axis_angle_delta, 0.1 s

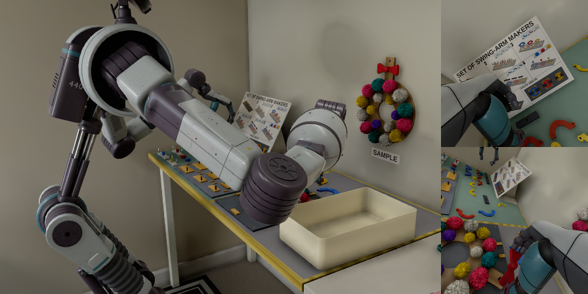R 644 -247 122, -1 1 -100, 61 79 0, 78, tips 21 7 153, 34 106 154, 9 106 154. L 640 452 153, 0 0 -100, -100 0 0, 49, tips 21 -23 153, 33 -93 155, 9 -93 154. Base. Camera -213 -1272 620, 42 86 -29, 89 -45 -5

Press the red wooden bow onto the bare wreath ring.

right position: -0.1 -0.6 -4.5; rotation: -0.97 0.18 -0.14 0.3; gripper: 6.4; thumb: 0.2 3.0 -0.2; index: -0.1 -1.6 -0.1; middle: 0.0 -1.5 -0.2
left position: 0.1 0.1 0.0; rotation: 0.54 0.83 0.14 0.1; gripper: 5.0; thumb: 0.0 0.0 0.0; index: 0.0 0.0 0.0; middle: 0.0 0.0 0.0
base: 0.0 0.0 0.0
